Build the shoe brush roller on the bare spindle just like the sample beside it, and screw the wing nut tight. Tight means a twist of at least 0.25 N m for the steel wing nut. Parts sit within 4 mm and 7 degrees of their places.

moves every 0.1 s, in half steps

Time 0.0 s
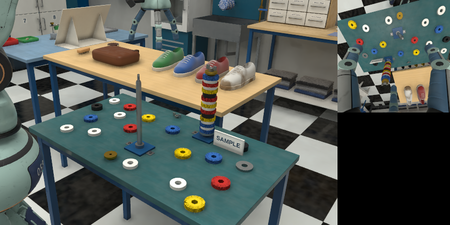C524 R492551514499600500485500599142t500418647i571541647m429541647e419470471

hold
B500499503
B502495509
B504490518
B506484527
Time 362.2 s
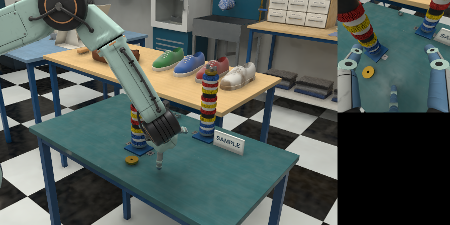C524 R498625488500559581581547465142t500417647i570541647m430541647e446519447

R498500499498496499500t500514500i491494500m510494500
R497500497497492497500t500513500i490494500
R495502496495486491500t500511499i491495499m509495499
R491504496492478488500t500506499i491495499m509495499
R489504495490470487500t500505500i491495500m510495500
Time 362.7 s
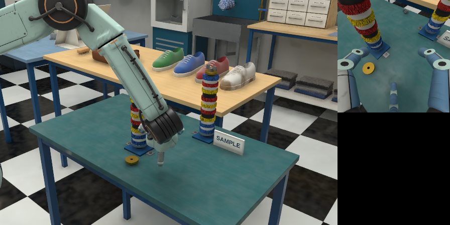C524 R497626487495562578587541472116t500433646i557533647m443533646e446519447

R487502495489468485500t500505500i489494500m511494500
R487504495487468484500t500506500i489494500m511494500
R487504495487468484500t500508500i490494500m510494500
R487504495489468485500t500509500i490494498m510494498
R487502495489468485500t500509500i490494494m510494494
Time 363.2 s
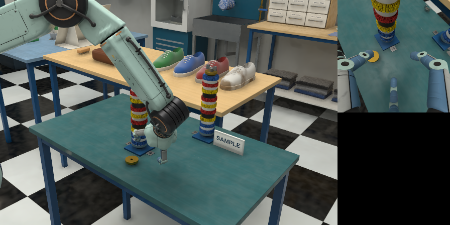C524 R493627485484571569596527494088t500442647i543525647m457525646e445517450

R487502495489468485500t500508500i490494491m510494491
R485504494489468485500t500508500i495497494m505497494
R486504497487468484500t500512494i496498494m504497494
R486504497487468484500t500512491i496498495m504498495
R486504497489468485500t500511489
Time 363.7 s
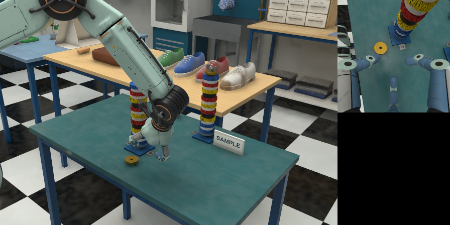C524 R489628484477581555597513522058t500459643i530518636m470517636e443514454

R484504496489468485500t500505495
R484504498487468484500t500502497m500500499
R485504500487468484500t500501498
R484504502487468484500t500502500i498499499m502499499
R482504501489468485500t500498503i500500499m499500500
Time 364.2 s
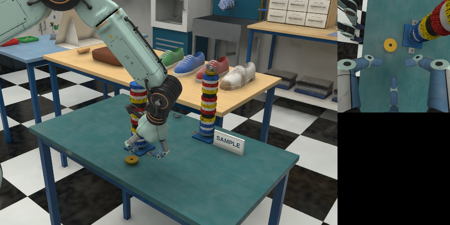C524 R484630482476590537586502551049t500467634i528516633m472516633e440510459

R483504504489468485500t500500499m499500500
R482506506487468484500
R482506506487470484500
R480506507487468484500t500501499
R481506509489468485500
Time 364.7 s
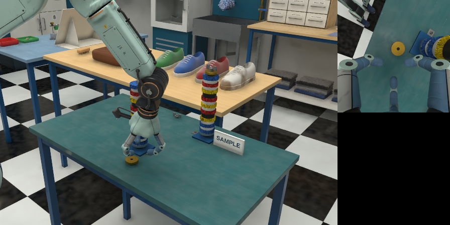C524 R480632483482596520567497575049t500467633i528516633m472516633e435504465

R480506511489468485500
R478506511487468484500
R478508511487468484500
R478508512489470485500
R479508513489470485500
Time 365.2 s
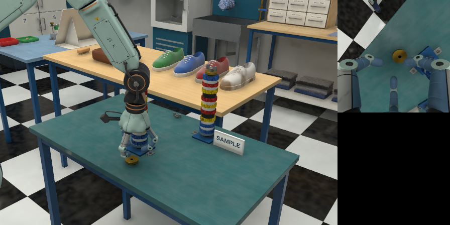C524 R475634485491599507543497590049t500468633i528516633m472516633e430500472

R484510513490474487500
R489514517493480491500
R493514517496490494500
R497512512
R501508509
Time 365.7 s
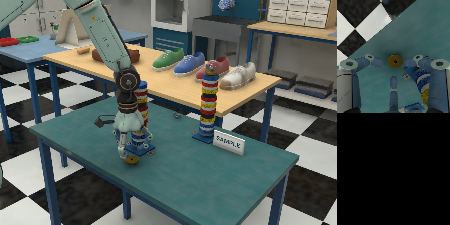C524 R472637489500600500527500596049t500468633i528516633m472516633e428500477

R500506504
R499502502500498500500
R500500500
R500500500500500500500
hold
hold
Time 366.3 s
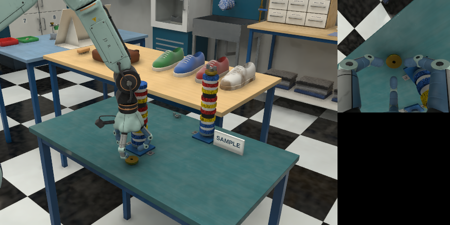C524 R472638490500600500526500596049t500468633i528516633m472516633e428500477

R504510502
R506522500
R506532500
R504534502
R501530503
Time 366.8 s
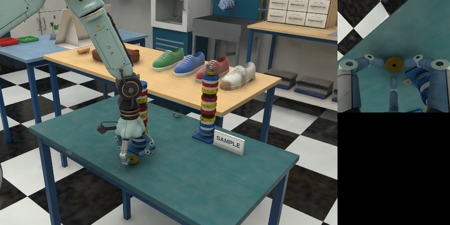C524 R473643490500600500526500596049t500468633i528516633m472516633e432505478

R502520501
R500512500
R500506500
R500504500
hold
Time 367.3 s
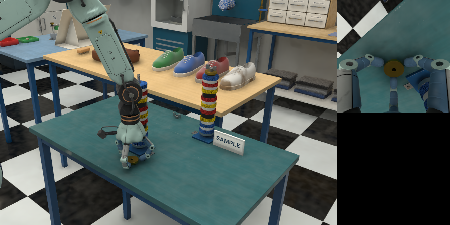C524 R473647490500600500526500596049t500468633i528516633m472516633e433508479

hold
hold
R500502500
R500504500
R500504500
R500504500
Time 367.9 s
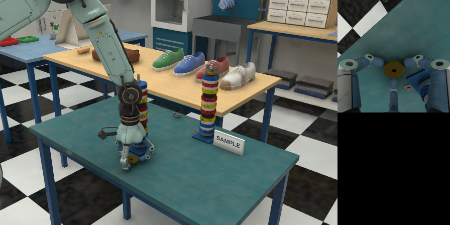C524 R473648490500600500526500596049t500468633i528516633m472516633e433508479

hold
R500502500
R500502500
R500504500
hold
Ri500500501
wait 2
Rt500508500i493496500m508496500
R500502500t500511500i489494500m511494500
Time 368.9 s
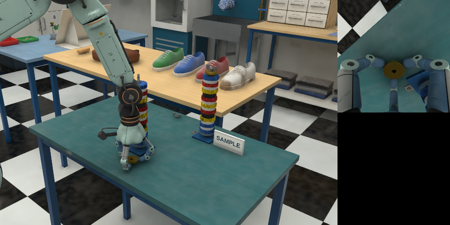C524 R473649490500600500526500596041t500472633i525514633m475514633e434509479

Ri490494500m511494500
Rt500502499i499499499m501499499
Rt500504497i496498496m504498496
Rt500507495i493496494m507496494
hold
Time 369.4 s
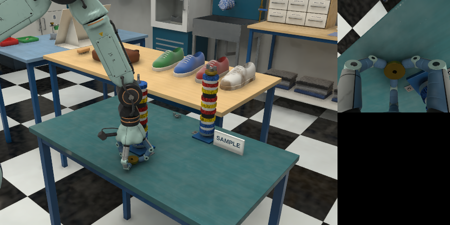C524 R473649490500600500526500596037t500475632i523514632m477514632e434509479

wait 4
R500502500
hold
hold
R500498500
R500496500
R500492500
R500486500
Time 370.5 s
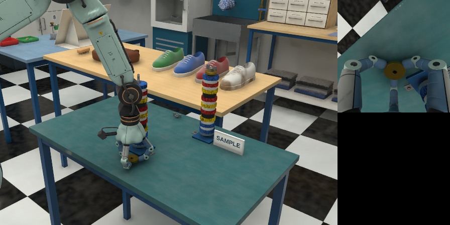C524 R473648490500600500526500596037t500475632i523514632m477514632e433508479

R500484500
R500484500
R500486500
R500490500
R500494500
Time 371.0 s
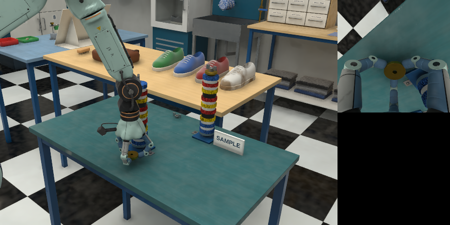C524 R473644490500600500526500596037t500475632i523514632m477514632e432506478

hold
hold
hold
R503494499
R508484497500498500500
R516470492500496500500
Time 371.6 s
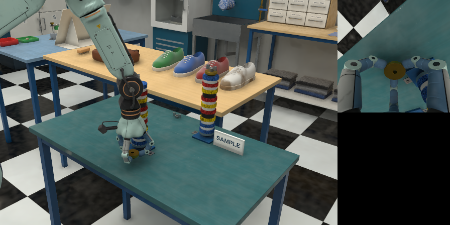C524 R474642490500600500525500597037t500475632i523514632m477514632e431505478

R522456488500496500500
R528444485500494500500
R528438485500494500500
R526432489500494500500
R523428492500494500500
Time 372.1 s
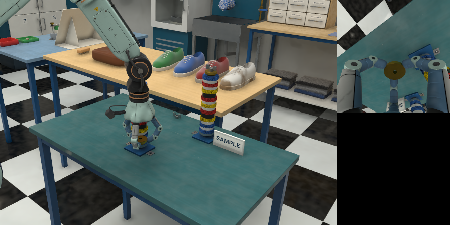C524 R481626486500600500520500598037t500475632i523514632m477514632e427497473

R518426494500494500500
R514426497498496499500
R513424501497496501500
R509424504499496502500
R508422506500496500500
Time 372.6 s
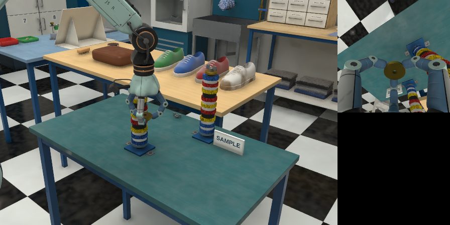C524 R485605486500600500516500599037t500475632i523514632m477514632e419488470

R505424504500496500500
R507424505500494500500
R507424505
R507424509500496500500
R505426515499496502500
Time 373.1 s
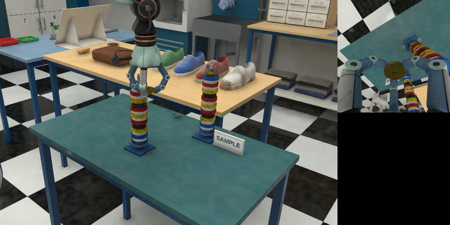C524 R486586488501600500512500599037t500475632i523514632m477514632e412482468

R501440529499496502500
R500456543500496500500
R496474557
R492490566
R490504567
